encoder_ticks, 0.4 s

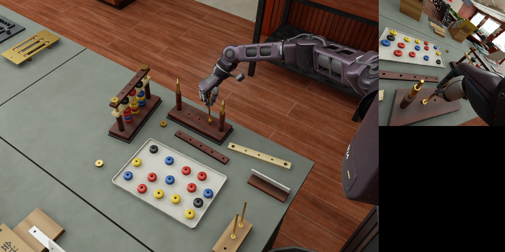R joints 46 58 -59 56 113 -51 -57, 514 -383 144, -7 10 -99, 82 57 0, 0, tips 14 33 104, 14 46 106, 5 37 57, -8 34 51, -18 34 46. Torso joints 820. Base. Camera 336 518 1061, 18 -64 -75, -97 -26 -1
2570,2706,1372,2681,3332,1467,1397,0,14,33,104,14,46,106,5,37,57,-8,34,51,-18,34,46,820,0,0,2048

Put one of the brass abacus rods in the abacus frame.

2573,2712,1371,2693,3328,1466,1407,0,14,38,103,15,41,104,5,37,58,-8,34,51,-18,34,46,820,0,0,2048
